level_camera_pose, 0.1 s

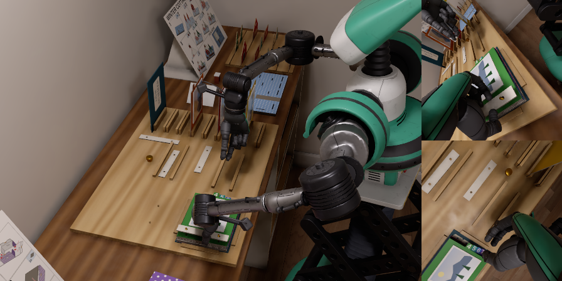R 45 984 1251, -19 71 -68, 19 71 68, 14, tips 15 32 124, 24 62 125, 6 61 125, -10 40 66, -21 39 59. L -3 1070 1012, -16 99 4, -23 0 -97, 9, tips 17 -30 106, 18 -62 108, 6 -45 66, -10 -42 59, -22 -41 53. Base. Camera 1923, 0 60 80, 100 0 0
R511746563481571432519571568014t500500500i500500500m500500500r500500500l500500500 L499767503484599504477500403009t500500500i500500500m500500500r500500500l500500500 B500500500

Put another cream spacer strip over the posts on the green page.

Rt499500500l500500499 L499767503484599504477500403000t500499499i500505498m500500499r500500499
